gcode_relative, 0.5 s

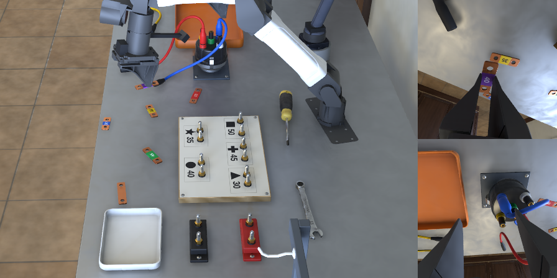R 260 -51 157, 8 5 -100, 1 100 5, 75. L 494 132 72, 19 5 -98, -20 98 1, 17. Camera 695 1608 1033, -19 -77 -61, -97 23 0

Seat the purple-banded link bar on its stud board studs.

T1 G91 G1 X0.0 Y-0.1 Z0.0
T2 G91 G1 X-13.7 Y64.9 Z5.1 A0.3 B0.5 C14.9 S6.7
